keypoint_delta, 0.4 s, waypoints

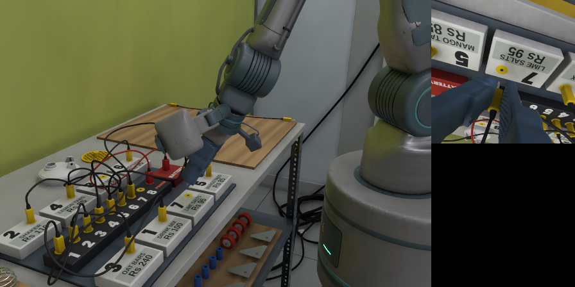R -49 344 713, -45 88 17, -40 -2 -92, 10. Base. Camera 1283, 0 36 93, 100 0 0

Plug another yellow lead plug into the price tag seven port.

R502525498494499493503499512 B500500500
